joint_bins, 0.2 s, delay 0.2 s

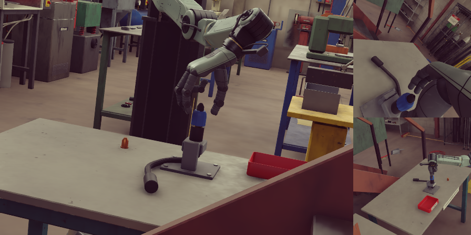R joints -45 68 35 -38 -107 89, 681 431 168, -1 0 -100, 59 -81 0, 54, tips 20 19 149, 30 92 150, 8 92 150, -13 49 80. Torso joints 559. Camera 2093 900 458, -91 -35 -21, -38 92 13

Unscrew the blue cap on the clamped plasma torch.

128 133 113 130 134 136 85 128 130 128 128 125 128 128 125 128 128 128 128 128
